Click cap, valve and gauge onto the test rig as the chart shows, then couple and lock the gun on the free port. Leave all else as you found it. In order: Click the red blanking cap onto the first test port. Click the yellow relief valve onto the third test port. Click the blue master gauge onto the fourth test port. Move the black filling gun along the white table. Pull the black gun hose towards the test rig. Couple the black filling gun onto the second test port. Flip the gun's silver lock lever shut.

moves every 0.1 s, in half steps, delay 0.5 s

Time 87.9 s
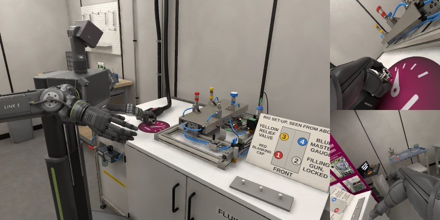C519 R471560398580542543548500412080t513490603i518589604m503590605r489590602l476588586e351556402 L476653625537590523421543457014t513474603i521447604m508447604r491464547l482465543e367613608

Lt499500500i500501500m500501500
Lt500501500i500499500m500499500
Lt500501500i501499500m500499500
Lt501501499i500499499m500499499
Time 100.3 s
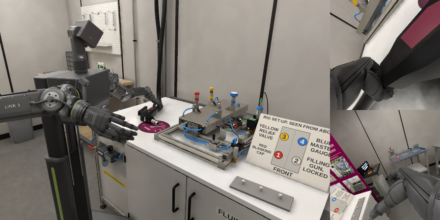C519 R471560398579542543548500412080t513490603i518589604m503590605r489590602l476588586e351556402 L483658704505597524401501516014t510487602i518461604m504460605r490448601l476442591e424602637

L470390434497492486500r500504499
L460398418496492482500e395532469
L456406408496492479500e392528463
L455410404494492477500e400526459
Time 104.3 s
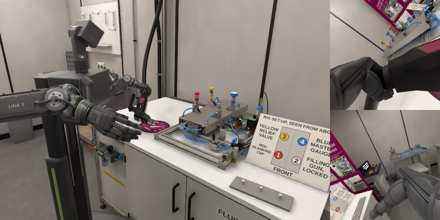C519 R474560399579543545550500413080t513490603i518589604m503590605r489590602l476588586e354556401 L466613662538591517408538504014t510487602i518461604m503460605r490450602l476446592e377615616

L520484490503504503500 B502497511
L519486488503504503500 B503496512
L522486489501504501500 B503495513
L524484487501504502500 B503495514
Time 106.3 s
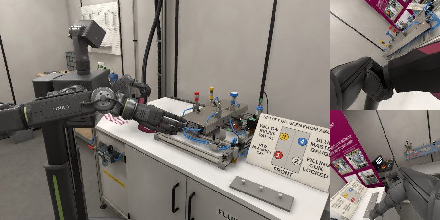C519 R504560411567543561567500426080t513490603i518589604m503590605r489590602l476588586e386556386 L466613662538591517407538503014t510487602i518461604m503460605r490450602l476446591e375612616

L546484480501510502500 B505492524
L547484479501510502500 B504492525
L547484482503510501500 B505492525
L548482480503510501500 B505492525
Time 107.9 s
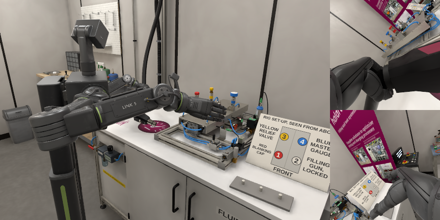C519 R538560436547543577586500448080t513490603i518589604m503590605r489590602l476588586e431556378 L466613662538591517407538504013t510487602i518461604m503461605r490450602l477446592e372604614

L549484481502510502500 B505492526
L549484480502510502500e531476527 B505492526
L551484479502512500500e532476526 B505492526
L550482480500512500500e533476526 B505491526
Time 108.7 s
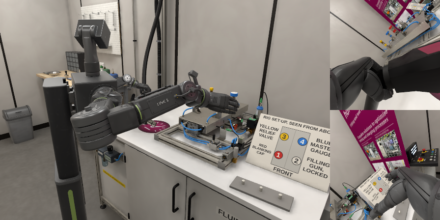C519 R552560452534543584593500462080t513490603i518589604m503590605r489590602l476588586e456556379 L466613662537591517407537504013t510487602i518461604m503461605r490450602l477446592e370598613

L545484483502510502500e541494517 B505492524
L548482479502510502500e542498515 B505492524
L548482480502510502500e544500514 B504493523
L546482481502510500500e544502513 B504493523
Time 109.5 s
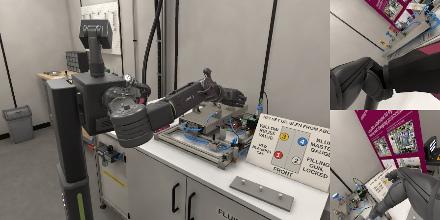C519 R564561470522543588597500476080t513490603i518589604m503590605r489590602l476588586e478556384 L466613662537591517407537504013t510487602i518461604m503461605r490450602l477446592e373597610

L540484482502508502500m502514491e541502510 B504493520
L539482480502508502500e539500511 B504494520
L539482483502508502500e539500509 B504494519
L537484483502508502500e537498510 B504494518
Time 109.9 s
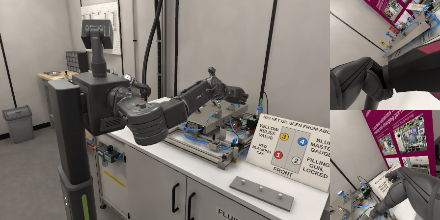C519 R568560478516543589598500482080t513490603i518589604m503590605r489590602l476588586e488556387 L466613662538591516407538504013t510486602i518461604m503461605r490450602l477446592e376598608

L535482483502508502500e535498508 B503494518
L533484484502506502500e533498508 B503495518
L532482484502506502500e531496508 B503495517
L529484486502506502500e531496508 B503495515
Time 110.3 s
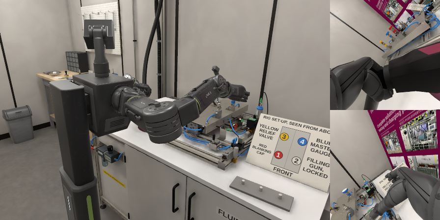C519 R571561486511543590599500488080t513490603i518589604m503590605r489590602l476588586e497556390 L466613662538591516407538504013t510487602i518460604m503460606r490450602l477446592e378600606

L530484486502506502500e529496508 B503495515
L528484486502504502500e527496508 B503495514
L526482486501504502500e527496508 B503496513
L524484487501504502500e525496506 B502496512
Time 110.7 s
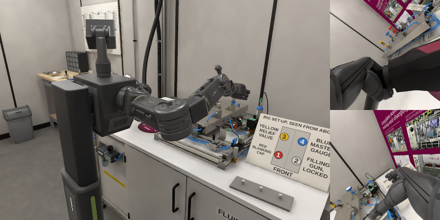C519 R574561493506543590600500493080t513490603i518589604m503590605r489590602l476588586e504556393 L466613662538591517407538504013t510486602i518460604m503460606r490450602l477446592e381600604

L521484489501504502500e525494507 B502496512
L520484489501504502500e521494506 B502496511
L518484488501504502500e519494505 B502497510
L518484488e519494506 B502497510
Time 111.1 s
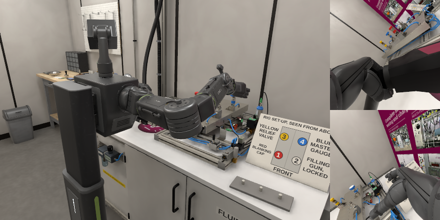C519 R576561499503543590600500497080t513490603i518589604m503590605r489590602l476588586e510556396 L467613662538591516407538504013t510486602i518460604m503460606r490450602l477446592e383600603

L515484490501502502500e517494505 B502497509
L514484490501502502500e515494505 B501498507
L511484491e513494506 B501498506
L507482490e511494506 B501498506
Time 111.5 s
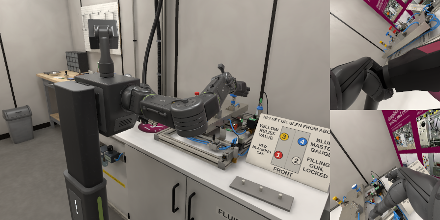C519 R577561503500543590600500500080t513490603i518589604m503590605r489590602l476588586e515556399 L467613662538591516407538504013t510486602i518460604m503460606r490450602l477446592e384600602

L507484492501500503500e510494503 B501498505
L507484492e510494503 B501499504
L504486493501500503500e508494502 B501499503
Le505494504
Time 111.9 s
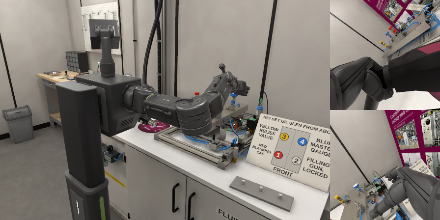C519 R578561506498543590600500503080t513490603i518589604m503590605r489590602l476588586e518556401 L467613662538591516408538505013t510486602i518460604m503460606r490450602l477446592e385600601

L498484493e503494503 B500500501
Le503494503
Le501494503
Le503494503
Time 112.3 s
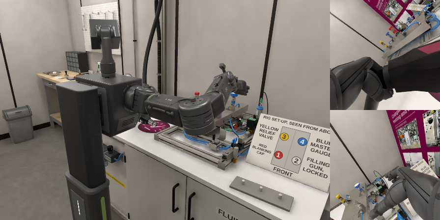C519 R578561508497543590600500504080t513490603i518589604m503590605r489590602l476588586e520556402 L467613662538591516408538504013t510486602i518460604m503460606r490450602l477446592e386600601

Le503494503
Le503494503
Le501492504
Le501494504
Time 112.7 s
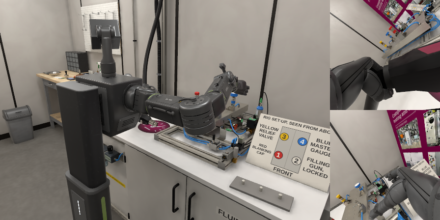C519 R578561509496543590600500504080t513490603i518589604m503590605r489590602l476588586e520556402 L467613662538591516408538504013t510486602i518460604m503460606r490450602l477446592e386600600

Le501494504
Le501494503
Le503494503
L497484495e503492503
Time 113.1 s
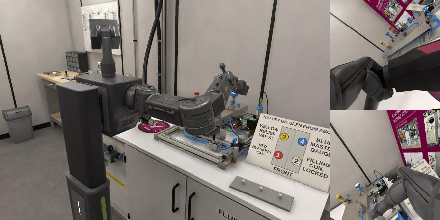C519 R578561509496543590600500504080t513490603i518589604m503590605r489590602l476588586e520556402 L467613662538591516408538504013t510486602i518460604m503460606r490450602l477446592e386601600

Le501494503
Le503494503
L494476492500500500500
hold
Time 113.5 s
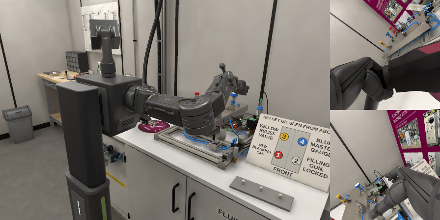C519 R578561509496543590600500504080t513490603i518589604m503590605r489590602l476588586e520556402 L467613662538591516408538504013t510486602i518460604m503460606r490450602l477446592e386601600

hold
hold
L497492495
L497492497503496503500 E491499
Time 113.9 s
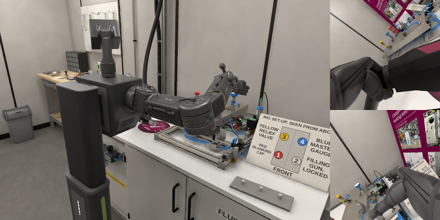C519 R578561509496543590600500504080t513490603i518589604m503590605r489590602l476588586e520556402 L467613662538591516408538505013t510486602i518460604m503460606r490450602l477446592e386601601

L497492495503496505500 E468494
E435488
E401481
E374476
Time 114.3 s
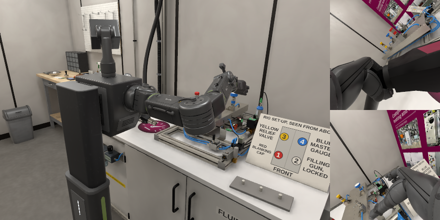C519 R578561509496543590600500504080t513490603i518589604m503590605r489590602l476588586e520556402 L467612661539591515408539505013t510486602i518460604m503460606r490450602l477446592e386601601

E358473
E355473
E366475
L496484495 E389479
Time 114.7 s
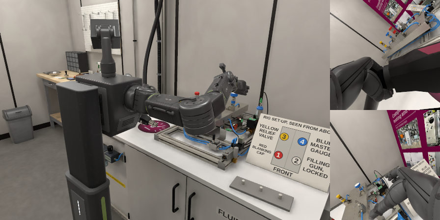C519 R578561509496543590600500504080t513490603i518589604m503590605r489590602l476588586e520556402 L467613662538591516408538505013t510486602i518460604m503460606r490450602l477446592e386601600

E424486
hold
hold
hold
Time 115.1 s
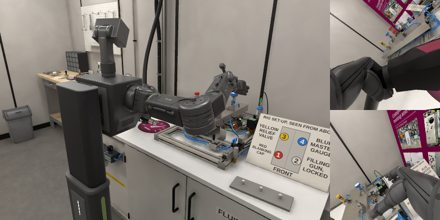C519 R578561509496543590600500504080t513490603i518589604m503590605r489590602l476588586e520556402 L467613661538591516408538505013t510486602i518460604m503460606r490450602l477446592e386601600

hold
hold
hold
hold
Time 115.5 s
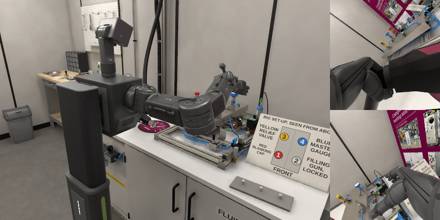C519 R578561509496543590600500504080t513490603i518589604m503590605r489590602l476588586e520556402 L467613662538591516408538505013t510486602i518460604m503460606r490450602l477446592e386601600

hold
hold
hold
hold
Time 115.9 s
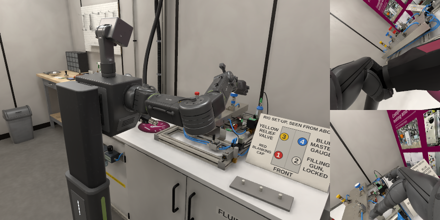C519 R578561509496543590600500504080t513490603i518589604m503590605r489590602l476588586e520556402 L467613661538591516408538505013t510486602i518460604m503460606r490450602l477446592e386601600

hold
hold
hold
Le498490504
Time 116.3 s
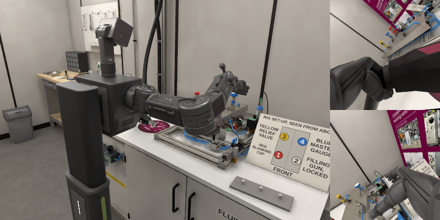C519 R578561509496543590600500504080t513490603i518589604m503590605r489590602l476588586e520556402 L467613662538591516408538505013t510486602i518460604m503460606r490450602l477446592e386601600

Le483472511
Le470452517
Le462438521
Le465432521
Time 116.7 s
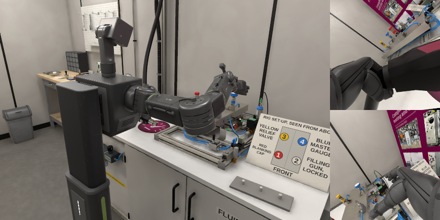C519 R578561509496543590600500504080t513490603i518589604m503590605r489590602l476588586e520556402 L467613661538591516408538505013t510486602i518460604m503460606r490450602l477446592e386601600

Le469430520
Le474426519
Le481428518
Le485434514
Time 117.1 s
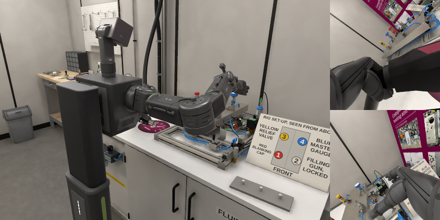C519 R578561509496543590600500504080t513490603i518589604m503590605r489590602l476588586e520556402 L468613661538591516407538505013t510486602i518460604m503460606r490450602l477446592e382596602

Le492440512
Le494434511
Le500434511
Le505446509
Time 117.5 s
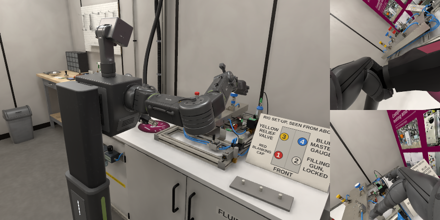C519 R578561509496543590600500504080t513490603i518589604m503590605r489590602l476588586e520556402 L468613661538591516408538505013t510486602i518460604m503460606r490450602l477446592e377585605

L494482497e503458506
Le503472503
hold
hold
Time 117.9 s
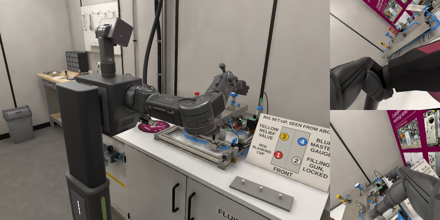C519 R578561509496543590600500504080t513490603i518589604m503590605r489590602l476588586e520556402 L468613661538591516408538505013t510486602i518460604m503460606r490450602l477446592e375575606

hold
hold
hold
hold
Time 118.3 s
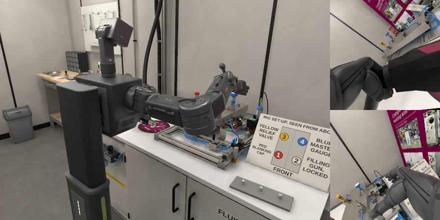C519 R578561509496543590600500504080t513490603i518589604m503590605r489590602l476588586e520556402 L467613662538591516408538505013t510486602i518460604m503460606r490450602l477446592e375571607

hold
L492478488503488503500
L488468481504480504500
L480458472508468506500
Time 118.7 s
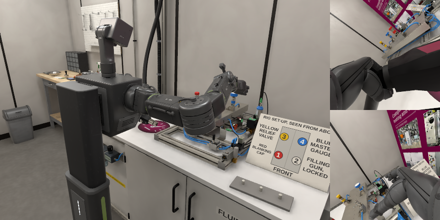C519 R578561509496543590600500504080t513490603i518589604m503590605r489590602l476588586e520556402 L467613661538591516408538505013t510486602i518460604m503460606r490450602l477446592e375571607

L476450465510460507500i495526484
L473446459510456505500e455432481
L473444456510456505500m502515490e461444481
L479446460508456503500i495527483e468464483
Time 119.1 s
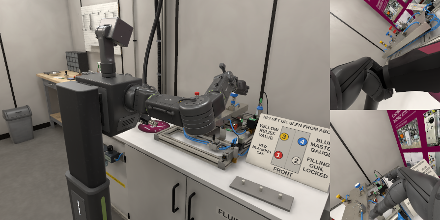C519 R578561509496543590600500504080t513490603i518589604m503590605r489590602l476588586e520556402 L467612661537591518407537501013t510486602i518460604m503460606r490450602l477445592e373570606

L480448467508456503500l500503499e474486486
L485454475508454503500t509452479m502515490e485498492
L488458484508452503500e496502498
L491466490507454502500e510498505
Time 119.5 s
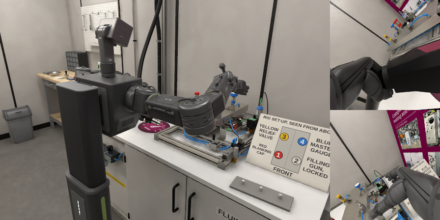C519 R578560508496543590600500504080t513490603i518589604m503590605r489590602l476588586e520556402 L463607656529591529408535482014t509486602i519460605m503460606r490450603l477445592e365561603

L493470493506456503500l501503500e512498508
L495474494504460502500e521496511
L497476494503462503500e525492512
L497480494503462503500l501503500e529490514
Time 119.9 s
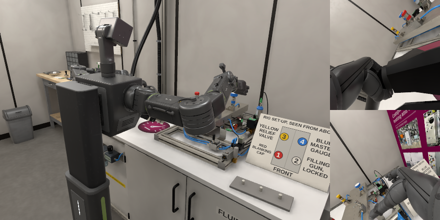C519 R578561509496543590600500504080t513490603i518589604m503590605r489590602l476588586e520556402 L460602652520590538415535461014t509486602i519460605m503460606r490450603l476446591e361560601

L497480494503462503500r500507497e529490514
L496480493501464504500t509451478e536492516
L496482493501464504500e532490514
L496482493500464503500e538480514
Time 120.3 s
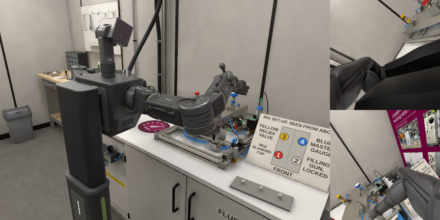C519 R578561509496543590600500504080t513490603i518589604m503590605r489590602l476588586e520556402 L459600652511590543426536443014t509487602i519459605m503460606r490451602l476448592e363560602

L497484494500464503500e540480514
L497480494500464503500e543484514
L497482494499464501500e542486513
L497484494499470501500e536486510
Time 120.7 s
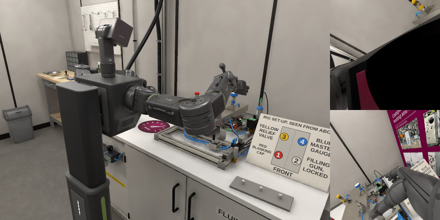C519 R578560509496543590600500504080t513490603i518589604m503590605r489590602l476588586e520556402 L458599652502589545439537430014t510487602i518459605m503461606r489451602l476448591e368559604

L499484493497476500500e529492508
Le517492504
Ll502501500e511496503
Le503494500
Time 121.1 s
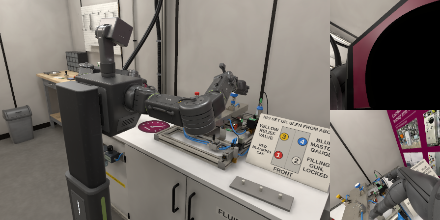C519 R578561509496543590600500504080t513490603i518589604m503590605r489590602l476588586e520556402 L457598652492589545454537419015t510487602i518459605m503461606r489451602l476448591e374557606

Le503492500
Ll501500501
hold
hold
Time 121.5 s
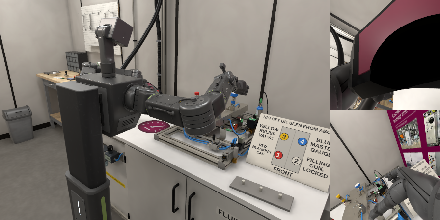C519 R578561508496543590600500504080t513490603i518589604m503590605r489590602l476588586e520556402 L457598652487589544462537415014t510487602i518459605m503461605r489452602l476448591e378557607

hold
hold
hold
hold
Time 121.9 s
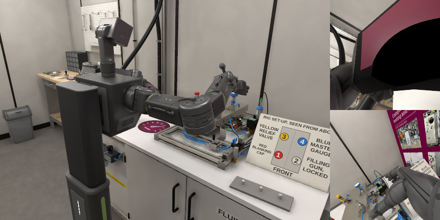C519 R578561508496543590600500504080t513490603i518589604m503590605r489590602l476588586e520556402 L457598652487589544461537415014t510487602i518459605m503461605r489452602l476447590e378556607

hold
hold
hold
hold
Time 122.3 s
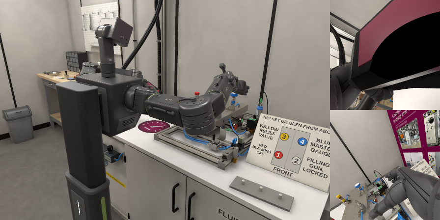C519 R578561508496543590600500504080t513490603i518589604m503590605r489590602l476588586e520556402 L457598652487589544462537415014t510487602i518459605m503461605r489452601l476447590e378556607

hold
hold
hold
L499486493499496499500
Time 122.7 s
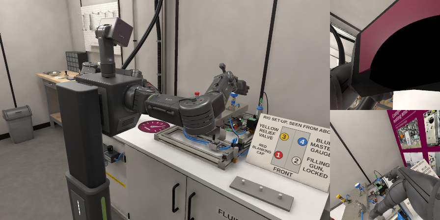C519 R578561508496543590600500504080t513490603i518589604m503590605r489590602l476588586e520556402 L457598652487589544461537415014t510487602i518459605m503461605r489452602l476447590e378556607

L499486493499492499500e511480500
L499488493497486497500e523466501
L503488492496480498500r501506498e538438500
L500486492496476498500e547422495
